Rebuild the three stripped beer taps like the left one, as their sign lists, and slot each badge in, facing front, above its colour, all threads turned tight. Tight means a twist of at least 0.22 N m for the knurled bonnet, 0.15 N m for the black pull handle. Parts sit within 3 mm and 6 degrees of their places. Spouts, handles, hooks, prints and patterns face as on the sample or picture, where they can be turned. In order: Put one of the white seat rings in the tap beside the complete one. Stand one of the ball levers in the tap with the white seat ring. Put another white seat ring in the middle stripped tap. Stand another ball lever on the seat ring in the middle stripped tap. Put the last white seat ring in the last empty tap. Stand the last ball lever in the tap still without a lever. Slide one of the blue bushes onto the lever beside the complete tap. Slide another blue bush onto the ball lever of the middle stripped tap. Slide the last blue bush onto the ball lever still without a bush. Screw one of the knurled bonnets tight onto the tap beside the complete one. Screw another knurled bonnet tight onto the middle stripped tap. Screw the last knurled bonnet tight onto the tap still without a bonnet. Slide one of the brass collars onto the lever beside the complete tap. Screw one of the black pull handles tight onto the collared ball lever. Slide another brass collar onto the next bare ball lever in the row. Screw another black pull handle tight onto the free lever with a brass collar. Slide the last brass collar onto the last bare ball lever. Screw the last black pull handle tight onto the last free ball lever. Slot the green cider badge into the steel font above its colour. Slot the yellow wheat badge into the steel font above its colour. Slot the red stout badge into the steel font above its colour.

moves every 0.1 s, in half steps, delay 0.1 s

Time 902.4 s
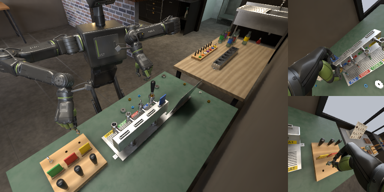C543 R423645350500600500507500400000t515538624i516556626m507544567r490541559l478540554e348586397 L504620415502600496436504576018t517476606i517430608m506457574r490460566l479461559e548570484

R583450544 L572462576e539502602
R584458546 L576470575
R586464545 L580476570
R589470545 L583480567503500500500
R590480547e595470489 L586488565
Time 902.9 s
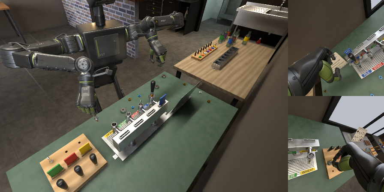C543 R446633361500600500507500400000t515538624i516556626m507544567r490541559l478540554e368576390 L524610434501600496436504577018t517476606i517430608m506457574r490460566l479461559e558572512

R590490547 L588494563
R586496545 L588496561
R578502541502500499500 L587500559502500499500
R566506535 L588506558
R553510529 L589512555
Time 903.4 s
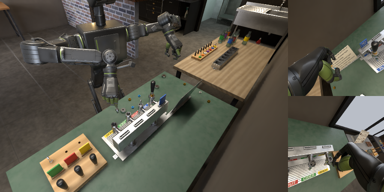C543 R471630373500600500507500400000t515538624i516556626m507544567r490541559l478540554e393571389 L549609451501600498436502577018t517476606i517430608m506457574r490460566l479461559e560584539

R540512522500500500500 L587520549
R530514515 L586530545
R516516510 L585540540502500499500
R505514506 L583550534
R498506501 L579558530
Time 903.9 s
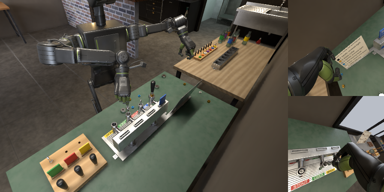C543 R482634379500600500507500400000t515538624i516556626m507544567r490541559l478540554e406573390 L574617464501600498436501577018t517476606i517430608m506457574r490460566l479461559e555593556

L574566523500500500500
L569574517
L564580511
L559582507
L556586504
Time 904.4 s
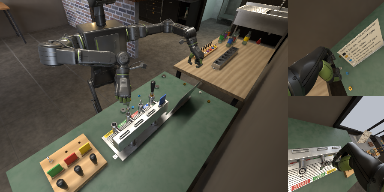C543 R482635379500600500507500400000t515538624i516556626m507544567r490541559l478540554e406574390 L595636470500600499436501577018t517476606i517430608m506457574r490460566l479461559e553596560

L554588501
L553586499500500500500
L553586499
Re504500502 L553586499e522502450
L553586499
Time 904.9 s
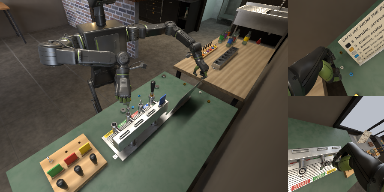C543 R482635379500600500507500400000t515538624i516556626m507544567r490541559l478540554e406574390 L611661471500600500436500577018t517476606i517430608m506457574r490460566l479461559e556598553

L549574497
L538568500
L530552499500500500500
L520534500
L510520500
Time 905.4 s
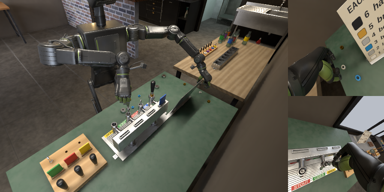C543 R482635379500600500507500400000t515538624i516556626m507544567r490541559l478540554e406574390 L624682472500600500436500577018t517476606i517430608m506457574r490460566l479461559e561601539

L502508499
L497500500
hold
hold
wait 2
Rt501506499 L494496499
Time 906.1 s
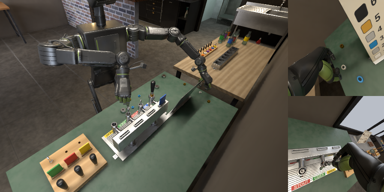C543 R482635379500600500507500400000t515538624i516556626m507544567r490541559l478540554e406574390 L626685471500600500436500577018t517476606i517430608m506457574r490460566l479461559e561603537

R494500499 L493494498
hold
hold
hold
hold
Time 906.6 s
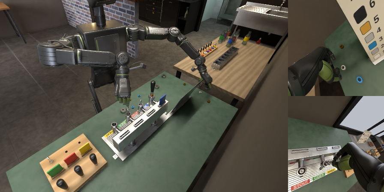C543 R482636379500600500507500400000t515538625i516556626m507544567r490541559l478540554e405574390 L625684471500600500436500577018t517476606i517430608m506457574r490460566l479461559e561603537

hold
hold
R497498500500502500500
R497502500499506498500
R497506500499508498500
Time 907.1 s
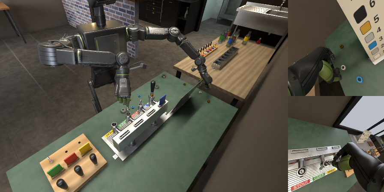C543 R482636378500600500505500400000t515538625i516556626m507544567r490541559l478540554e406574390 L625684471500600500436500577018t517476606i517430608m506457574r490460566l479461559e561603537

R496508501
R497508502
R498510501
R497510500 L496496501
R497510500
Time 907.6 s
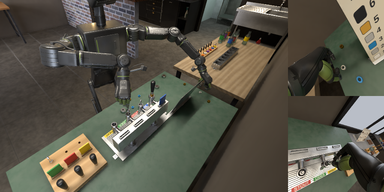C543 R482639378500600500503500400000t515538625i516556626m507544567r490541559l478540554e407575390 L625684471500600500436500577018t517476606i517430608m506457574r490460566l479461559e561603537

R496508501
R497508502
R497508502
R498510501
R497510500
